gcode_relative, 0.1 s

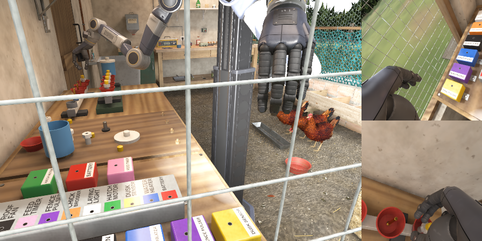R 442 -574 1022, 0 0 -100, 81 -58 0, 20, tips 15 29 125, 24 64 125, 6 65 126, -10 41 66, -22 39 60. L 324 553 1108, 0 0 -100, -77 -64 0, 96, tips 15 12 123, 21 -106 124, 4 -106 125, -13 -107 122, -28 -104 102. Base. Camera 647 810 1221, -47 -80 -38, -86 52 -2

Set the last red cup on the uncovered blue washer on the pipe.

T1 G91 G1 X0.0 Y0.0 Z0.0 A0.0 B0.0 C0.0 S19.9
M100 (base) 9.2 12.4 -0.9
